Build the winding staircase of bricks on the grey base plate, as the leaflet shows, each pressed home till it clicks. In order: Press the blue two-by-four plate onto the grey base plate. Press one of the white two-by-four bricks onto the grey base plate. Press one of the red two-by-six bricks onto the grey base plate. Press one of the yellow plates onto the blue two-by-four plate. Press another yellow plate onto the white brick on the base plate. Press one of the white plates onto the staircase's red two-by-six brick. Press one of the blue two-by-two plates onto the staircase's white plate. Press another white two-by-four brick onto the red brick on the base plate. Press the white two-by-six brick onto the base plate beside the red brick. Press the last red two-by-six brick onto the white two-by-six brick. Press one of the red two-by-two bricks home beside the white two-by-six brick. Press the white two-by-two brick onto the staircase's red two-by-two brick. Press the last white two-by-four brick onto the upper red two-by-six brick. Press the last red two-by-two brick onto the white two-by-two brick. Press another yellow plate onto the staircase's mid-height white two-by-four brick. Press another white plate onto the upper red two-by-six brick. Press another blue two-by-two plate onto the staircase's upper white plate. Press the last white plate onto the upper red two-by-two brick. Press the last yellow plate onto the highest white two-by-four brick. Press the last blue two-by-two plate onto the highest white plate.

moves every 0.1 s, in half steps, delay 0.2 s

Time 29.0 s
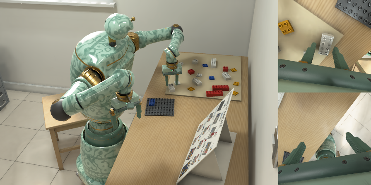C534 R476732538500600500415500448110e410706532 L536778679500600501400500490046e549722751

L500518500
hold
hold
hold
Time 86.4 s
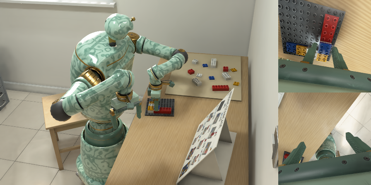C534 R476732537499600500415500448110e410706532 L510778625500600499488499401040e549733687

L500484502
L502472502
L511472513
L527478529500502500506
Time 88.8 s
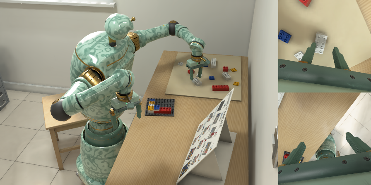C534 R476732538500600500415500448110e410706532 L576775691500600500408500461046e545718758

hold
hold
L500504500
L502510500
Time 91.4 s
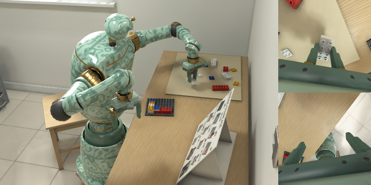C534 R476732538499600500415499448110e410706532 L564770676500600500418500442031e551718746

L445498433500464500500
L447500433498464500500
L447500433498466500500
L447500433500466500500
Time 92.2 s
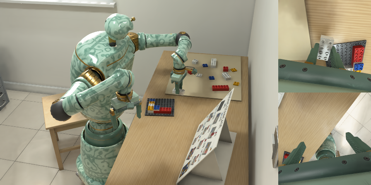C534 R476732537499600500415500448110e410706532 L539770645500600500462500408031e556723716

L447502431498468500500
L444504429498472500500
L451506439500480500500
L466508458
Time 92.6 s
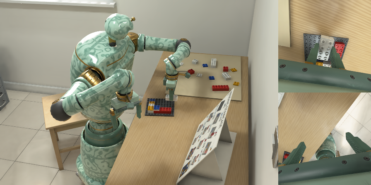C534 R476732538499600500415499448110e410706532 L529770632500600499482499402031e554726698

L481508477498498500500
L492504492
hold
hold
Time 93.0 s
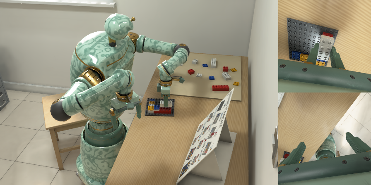C534 R476732538499600500415500448110e410706532 L523772624499600499489499401031e551727691

L500500500
L498504498
L498506498
L498506498
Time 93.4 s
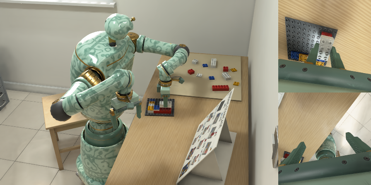C534 R476732538500600500415500448110e410706532 L522773623499600499489499401031e551728691

L500512500
L498518502
L498514502498500500500
hold
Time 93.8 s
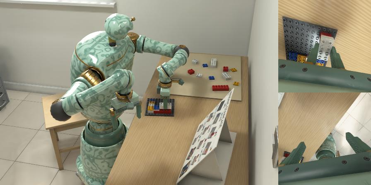C534 R476732538499600500415500448110e410706532 L522776623499600499489499401031e551729691

L498502500
L498502500
L498504500
L500506500
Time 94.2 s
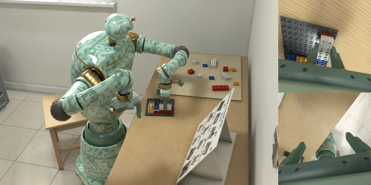C534 R476732538500600500415500448110e410706532 L522776623499600498489498401031e551730691

L500512502
L500520502
L498524502
L498528502
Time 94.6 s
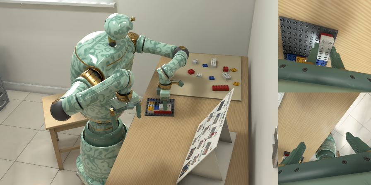C534 R476731538500600500415500448110e410706532 L522777623500600498489498401032e551731691

hold
hold
L500516502
L500508504
L500498504
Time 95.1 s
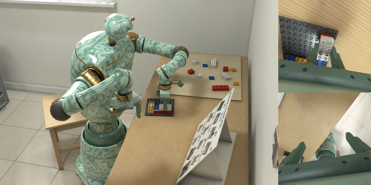C534 R476732538500600500415500448110e410706532 L522777623500600498489498401031e551731691

L500490504498500500500
hold
L498494502
hold
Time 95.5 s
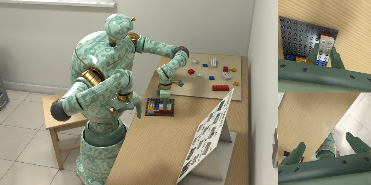C534 R476732538499600500415500448110e410706532 L522776623500600497489497401031e551730692

L500498500
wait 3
L500502502
L500506502
L498508502
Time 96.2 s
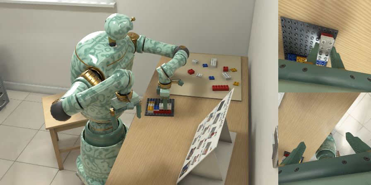C534 R476732538500600500415500448110e410706532 L522776623500600497489497401031e551730692

L498508500
L500512500
L500516500
L500520500
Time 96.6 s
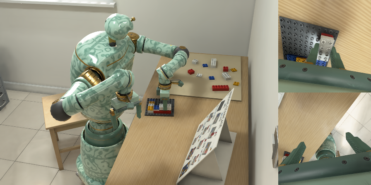C534 R476731538500600500415500448110e410706532 L522778623500600497489497401031e551731692

L500524500
L500524500
hold
hold
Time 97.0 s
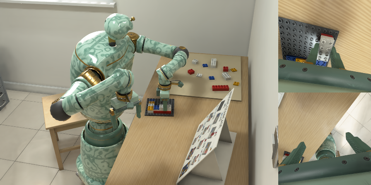C534 R476731538500600500415500448110e410706532 L522778623500600497489497401031e551732692

L500510500
L500500502500500500510
L500498502
hold
L498498500
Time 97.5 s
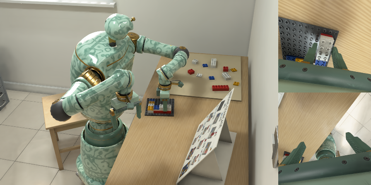C534 R476732537499600500415500448110e410706532 L522778624500600497489497401041e551732692

L498496500
L500484500e500496498
L500470502e500488498
L504464508
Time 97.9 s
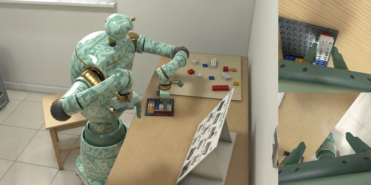C534 R476732538499600500415500448110e410706532 L522776623500600497489497401041e551731692

L511466519500502500505
L530478542502506500500
L547488564502510500500
L556494581500520500500
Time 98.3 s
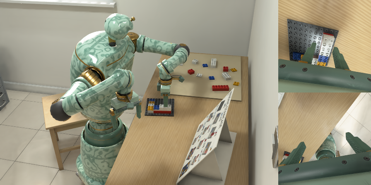C534 R476732537500600500415500448110e410706532 L525771628500600498487498401046e553727696

L558496585500528500500
L558500585502534500500
L556500583502536500500
L556498581502536500500
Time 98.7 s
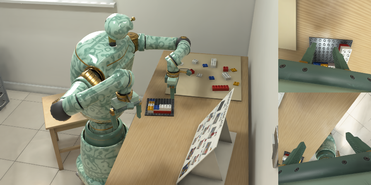C534 R476732538500600500415500448110e410706532 L538770645500600497468498405046e556724717

L558498583502538498500
L556500581502538500500
L556500581502536500500
L556500581500536500500
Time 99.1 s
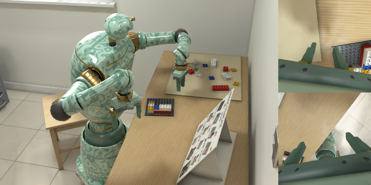C534 R476732538500600500415500448110e410706532 L552770664500600498441498420046e554720737

L556498581500536500500
L556498583502536498500
L558498581502538498500
L556500581500538500500
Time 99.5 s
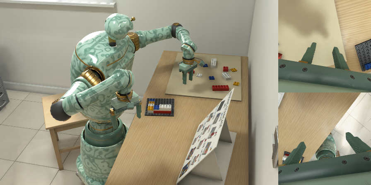C534 R476732538500600500415500448110e410706532 L563770680500600498424499435046e548718752

L556500581500536500500
L556500581502536500500
L558498581502538498500
L558498581500538498500
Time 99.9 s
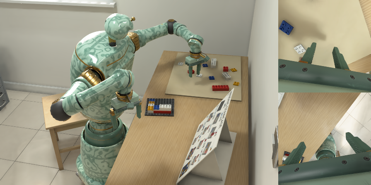C534 R476732538500600500415500448110e410706532 L577770699499600499408499462046e541717763

L556500581500538500500
L556500579500536500500
L556500579500536498500
L558500581502538498500
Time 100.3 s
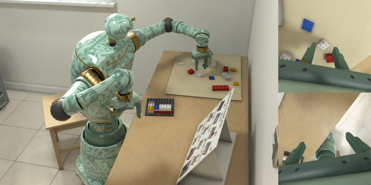C534 R476732538500600500415500448110e410706532 L588770714499600499401499485046e537716768

L558500581502538498500
L560500581500536498500
L560504583500532498500
L560510583502524500500
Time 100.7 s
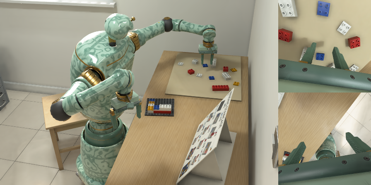C534 R476732538500600500415500448110e410706532 L601770732500600499401500512046e537716768

L556518577502514500500
L539522554502506498500
L523522529
L509514510
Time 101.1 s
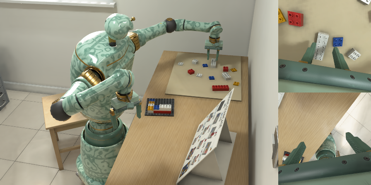C534 R476732538500600500415500448110e410706532 L612774748500600499403500524046e541717764

L502504502
hold
hold
L502502500
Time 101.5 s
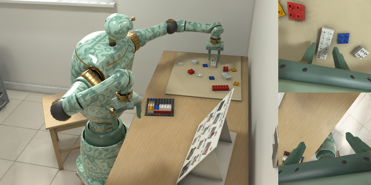C534 R476732538500600500415500448110e410706532 L613776749500600500403500524046e541717763

L502508500
L500518500
L500522502
L500518502
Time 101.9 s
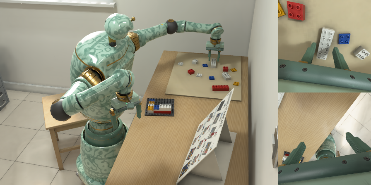C534 R476732538499600500415500448110e410706532 L613778749500600500403500524046e541718763

L500514500
hold
hold
hold
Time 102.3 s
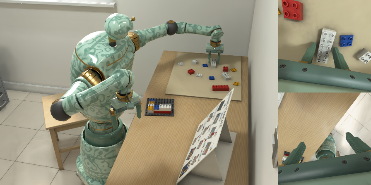C534 R476732538499600500415500448110e410706532 L614781749500600500403500524046e542719762

L498498502500500500474
hold
hold
L500500500
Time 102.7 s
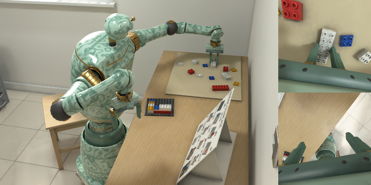C534 R476732538499600500415500448110e410706532 L613781749500600500403500524031e542719763

L498492498
L496476498
L487458485
L470444462
L453446440
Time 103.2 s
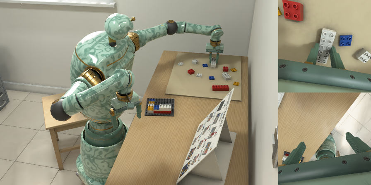C534 R476732538499600500415500448110e410706532 L612776748500600500403500524031e541718764

L442462427500498502500
L436478419
L432490412498496502500
L432496412498496502500
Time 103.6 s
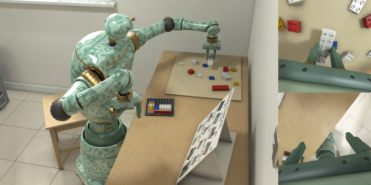C534 R476732538499600500415500448110e410706532 L601768733501600500403500523031e537715769

L432498414498496502500
L432500412
L430500412500496502500
L430500412500496502500e519494477
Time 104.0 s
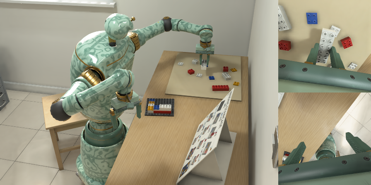C534 R476732538499600500415500448110e410706532 L589767717500600500402500520031e537716769

L432498412e521492473
L432498412498498500500
L432500412498496500500
L432502412500496502500
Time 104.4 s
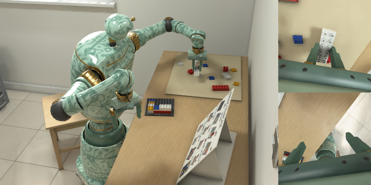C534 R476732538499600500415500448110e410706532 L573767697500600500402500518031e541715763

L432500412500496502500
L432500412
L432500412498498500500
L434500415498496500500
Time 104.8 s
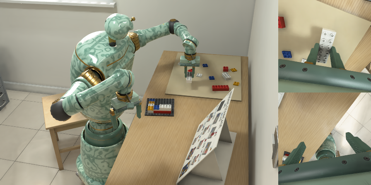C534 R476732538499600500415499448110e410706532 L560767680500600500401500515031e548715751

L432500412498496502500
L432500412498496502500
L432500412
L434502415498498500500
